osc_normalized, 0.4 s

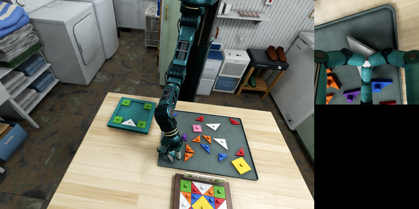R 663 194 16, 0 0 -100, -42 -91 0, 9, tips 0 -12 136, 11 6 136, -11 7 136. Base. Camera 1014 286 732, -61 -31 -73, -48 88 4

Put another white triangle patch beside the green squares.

[-0.224, -0.106, 0.288, -0.001, 0.009, 0.127, 1.00, 0.000, 0.000, 0.000, 0.000, 0.000, 0.000, 0.000, 0.000, 0.000, 0.000, 0.000, 0.000]
